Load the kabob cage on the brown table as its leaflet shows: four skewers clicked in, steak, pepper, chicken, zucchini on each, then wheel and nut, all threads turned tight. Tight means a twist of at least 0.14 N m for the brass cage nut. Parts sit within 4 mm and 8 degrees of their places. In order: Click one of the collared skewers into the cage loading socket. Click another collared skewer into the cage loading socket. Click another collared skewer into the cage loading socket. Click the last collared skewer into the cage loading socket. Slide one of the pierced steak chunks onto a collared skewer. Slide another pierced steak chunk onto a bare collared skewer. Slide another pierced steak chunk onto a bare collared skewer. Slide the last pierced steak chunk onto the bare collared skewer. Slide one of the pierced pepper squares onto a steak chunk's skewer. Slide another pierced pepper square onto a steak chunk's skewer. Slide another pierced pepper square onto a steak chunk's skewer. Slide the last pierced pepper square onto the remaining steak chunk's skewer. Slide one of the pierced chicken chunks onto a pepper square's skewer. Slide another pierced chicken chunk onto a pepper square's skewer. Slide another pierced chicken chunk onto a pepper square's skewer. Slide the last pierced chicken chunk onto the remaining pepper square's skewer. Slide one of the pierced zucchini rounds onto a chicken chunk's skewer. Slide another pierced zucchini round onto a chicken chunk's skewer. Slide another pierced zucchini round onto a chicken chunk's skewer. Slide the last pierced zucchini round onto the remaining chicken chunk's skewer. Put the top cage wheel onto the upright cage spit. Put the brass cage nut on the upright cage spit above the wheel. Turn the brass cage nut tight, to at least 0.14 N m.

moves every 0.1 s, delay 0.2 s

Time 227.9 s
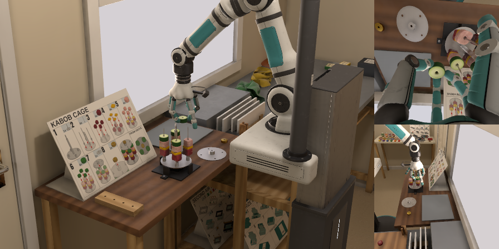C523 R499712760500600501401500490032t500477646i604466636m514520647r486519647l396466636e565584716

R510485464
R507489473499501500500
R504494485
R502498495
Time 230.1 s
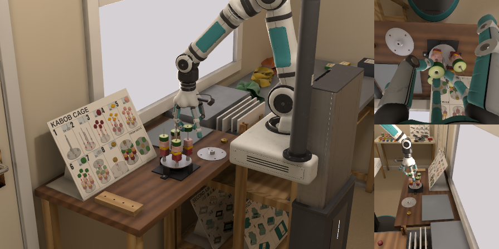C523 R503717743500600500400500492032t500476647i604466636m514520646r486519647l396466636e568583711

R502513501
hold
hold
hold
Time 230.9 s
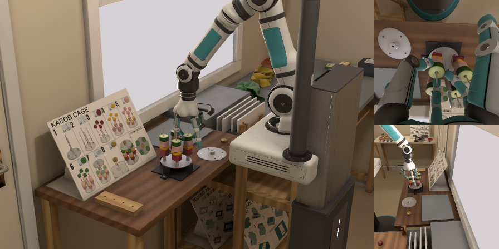C523 R503723743499600500400499492032t500476647i604466636m514520646r486519647l396466636e564584713

Rt500499500m501501500r499501500
R501497500t500499500m501501500r499501500
R502485500t500497500m502503500r498502500
R502473502500499500500t500497500i503499498m501502500r498502500l497499498
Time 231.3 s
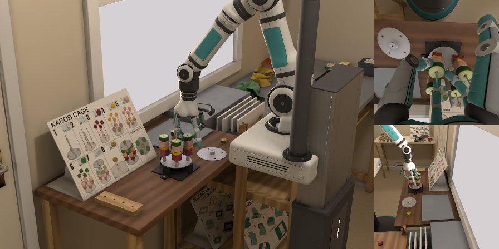C523 R503723743498600500400498492035t500475647i604466636m515521647r485520647l396466636e565584713

R502470513500496500500i506498496m501501500l494498496
R503475526500493500500i506498495l493498495
R508490539500489500500t500500499i505498496l495498496
R514504547500485499500
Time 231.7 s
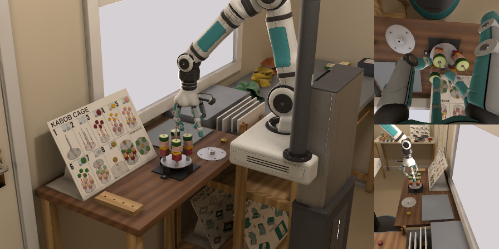C523 R503711748498600500401498486040t500472647i609465632m516523647r483522647l390464632e572582710

R524515546501483499500i502499498
R532521539501483500500l499500499
R537528529501484499500i501500499
R538534520501486499500l498500498
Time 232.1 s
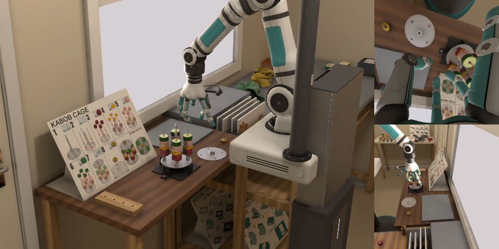C523 R512716767499600499407498463040t500472646i612463630m516523647r483522647l389464631e569584718

R533540513501490499500
R527543507501493500500l497499497
R517537503501495500500
R508527500
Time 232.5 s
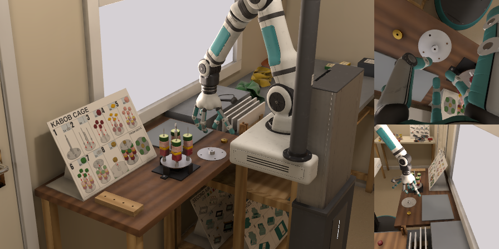C523 R526733774499600499415499448040t500472646i613463629m516523647r483522647l389464631e565588729

R503514499
hold
hold
hold
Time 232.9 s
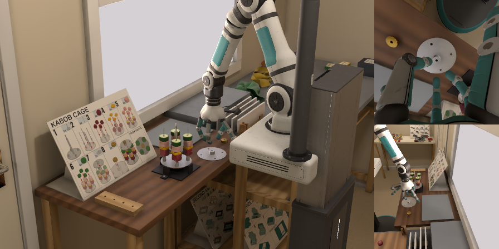C523 R528741774500600500416500446040t500472646i613463629m516523647r483522647l388464630e561591734

R500509500t500501500m499499500r502498499l499499499
R500519501
R500524501t500502499i497501503m498498499r502497499l501500500
R500523500t500502500i500499500m499498500r501499500l499500499
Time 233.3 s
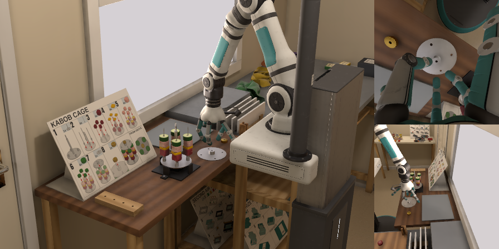C523 R528745774500600500416500446038t500473646i613463629m516522647r484521646l388463630e559593737

R501520499t500502499i499500501m499498499r501499499l500500499
R501515499i498501502l503501502
R501507500t500499500i501500499m500501500r500501500l499500499
R501501500t500501500i500501500m499499500r501499500l500500501
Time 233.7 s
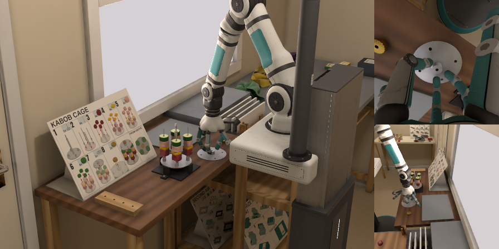C523 R528754774500600500416500447034t500475645i612464630m515520646r486519645l390464631e554598743

Ri499500501l501500501
Ri496501504l505502504
Ri495501504l505502504
Rt500499501i502499498m501501501r499501501l496499497
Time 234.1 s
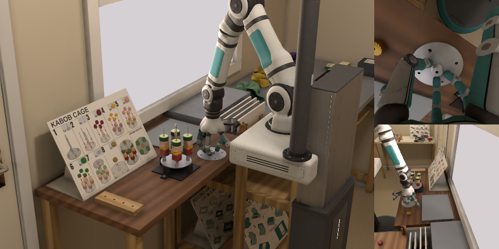C523 R528755774500600500415500447032t500476645i610464631m514519646r487519646l391464632e554598743

Rt500502501m499498501r501499501
Rt500503501m498497501r502497501
Rt500504500m497496500
Rt500505500i501500499m497495500r503496500
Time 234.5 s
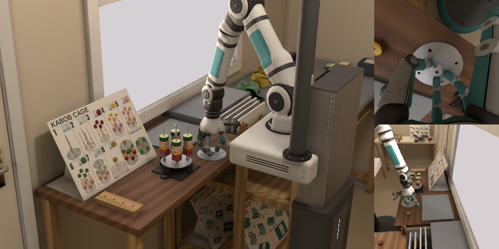C523 R528754774500600500416500447029t500477646i612463630m513518647r487518647l387463629e554598743

Rt500505500m497495500r503496500
Rt500504500m497495500r503496500
Rm500500499r503495500
Rt500503498i499500501m497497497r502497498l501500501
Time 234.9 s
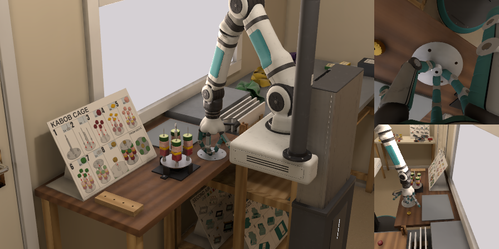C523 R528754774500600500415500447020t500482647i613463629m511514648r490514648l387463629e554598743

R501493500i495502504m497496497l503501503
R501479500i495502505l504501504
R501464499i495502505m497497499l504501504
R500453498i495502504m498498499
R497448497i498500501l502501502
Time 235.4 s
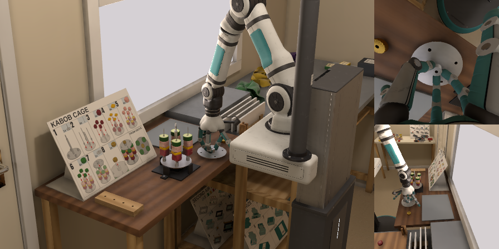C523 R528748775500600500415500447019t500482647i609465633m511514647r490514647l390464632e558593737

R495447495499501500500i499500501
R493448493i497501502
R490449491500502500500
R486451487500503500500i499500500
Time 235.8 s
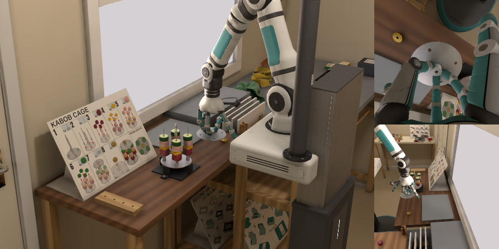C523 R526726773499600500415499447019t500482646i606465635m511514647r490514647l393465635e570584721

R481454483499503500500i499500501
R476460478499503500500
R471467474499504500500
R467476470499505500500i500500499l501500500
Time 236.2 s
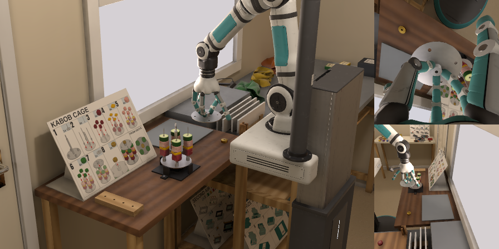C523 R519705766499600500413500451019t500482646i603466637m511514647r490514647l393465635e579581709

R464486467500506500500
R463498467500506500500
R463508468499506500500i500500501r503498498l504501503
R470515474499505500500
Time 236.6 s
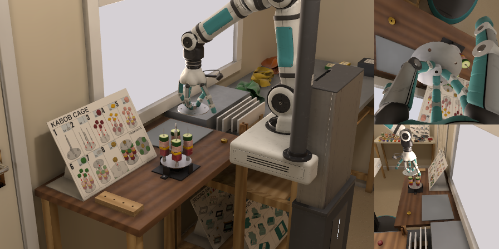C523 R504697752500600501409501458019t500482646i602467637m511514647r490514647l395466635e577581707

R481517483499503501500
R492513492i502499498
R498506497
hold
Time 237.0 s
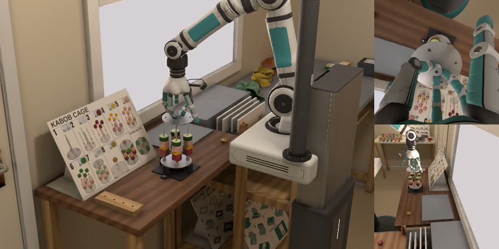C523 R492703742501600500407501464019t500482646i603466638m511514647r490514647l398467638e569583709

hold
hold
R501503501
R500506501
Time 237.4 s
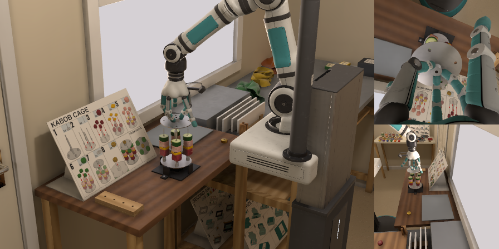C523 R492704742500600500407500464019t500482646i601467639m511514647r490514646l398467638e569583709

R500506501
R501504500
R502502500
hold
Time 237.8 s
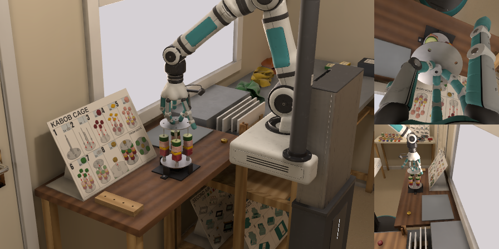C523 R491707742500600500407500464019t500482646i601467639m511514647r490514646l398467638e567583710

hold
R502506501
R502512501
R501514500
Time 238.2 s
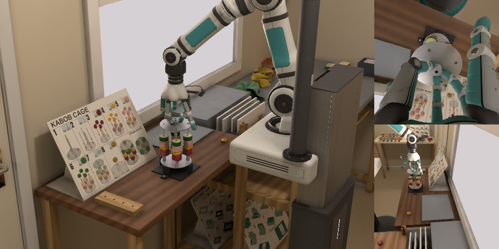C523 R492708742500600500407500464019t500482646i601467639m511514647r490514646l398467638e566583710

R502514500
R502514500
Ri505499496m497496498r502497499
hold
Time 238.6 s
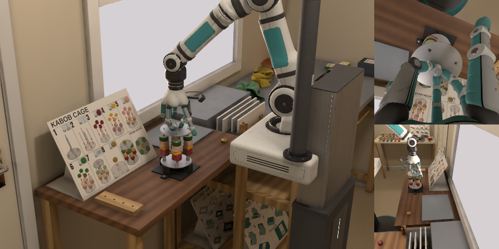C523 R492714742500600500407500464019t500482646i601467639m511514647r490514646l398467638e563585712

hold
hold
Rt500503499i503499497m498498499r502498499
Rt500501500i501500499m499499500r501499500
R502498501t500499500i501500500m500501500r500501500
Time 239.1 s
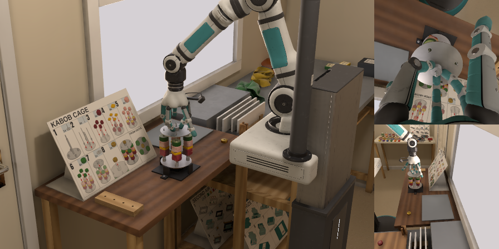C523 R492713742500600500407500464019t500482646i602467638m511514647r490513647l398467638e563584712

R502496501
R501490500t500499499m501501499r499501499
R501485500t500499500i501500499
R502483500t500497500i501500500m502503500r497503500l499500499
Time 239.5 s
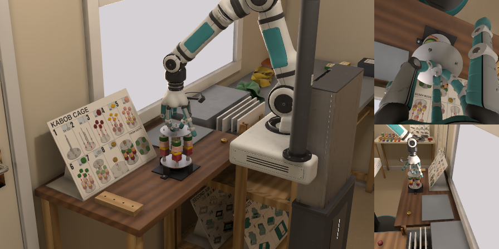C523 R492712742500600500407500464022t500480647i602467639m511515647r490515647l398467638e564584711

R502486500i506498495m502504500r497504500l494498495
R502491501i508497494l492497493
Ri507497494l492497493
Ri506498494l494498495
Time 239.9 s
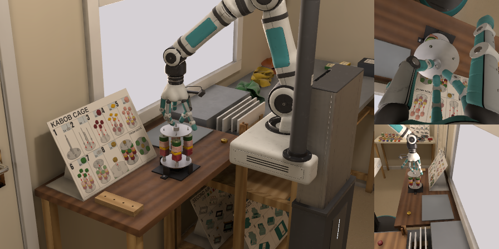C523 R492706742500600500407500464028t500478647i605466637m513517646r487517646l395466636e567583710

R501500500i504499496
Ri502499498l498500498
Ri504499496
Rt500496502i503499498m502503502r498503502l500500501
